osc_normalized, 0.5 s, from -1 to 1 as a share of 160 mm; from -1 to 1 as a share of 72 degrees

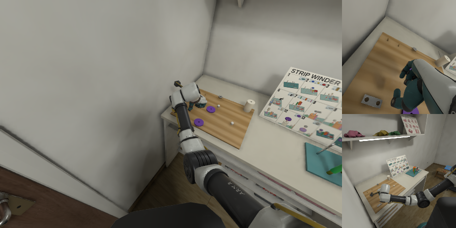R 652 -233 48, 10 7 -99, 59 -81 0, 16, tips 17 25 107, 17 69 108, 6 43 74, -10 40 66, -21 39 60. Base. Head -8 43. Camera 101 -13 598, 68 -10 -72, -14 -99 1

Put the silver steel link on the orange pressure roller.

[0.001, 0.001, -0.001, 0.000, 0.000, 0.000, 0.65, 0.000, 0.000, 0.000, 0.000, 0.000, 0.000, 0.000, 0.000, 0.000, 0.000, 0.000, 0.000, 0.000, 0.000, 0.000, -0.109, -0.048, 0.102, 0.000, 0.000]
